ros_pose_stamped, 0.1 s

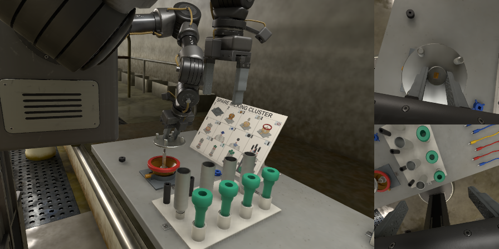R 372 -102 380, 0 0 -100, 0 -100 0, 110. L 397 229 157, -5 47 -88, 99 13 1, 31. Base. Camera 63 -543 460, 44 85 -29, 89 -44 7
right_pose: {position: {x: 0.3723, y: -0.1023, z: 0.3801}, orientation: {x: -1.000, y: 0.000, z: 0.000, w: 0.000}}
right_gripper: {position: 0.1100}
left_pose: {position: {x: 0.3966, y: 0.2291, z: 0.1575}, orientation: {x: -0.640, y: -0.729, z: -0.165, w: 0.178}}
left_gripper: {position: 0.0311}
base: {forward: 0.0000, left: 0.0000, turn_left: 0.000}

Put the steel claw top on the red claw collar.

right_pose: {position: {x: 0.3726, y: -0.1025, z: 0.3796}, orientation: {x: -1.000, y: 0.000, z: 0.000, w: 0.000}}
left_pose: {position: {x: 0.3812, y: 0.2258, z: 0.1543}, orientation: {x: -0.640, y: -0.729, z: -0.163, w: 0.181}}
left_gripper: {position: 0.0203}
base: {forward: 0.0002, left: 0.0000, turn_left: 0.000}
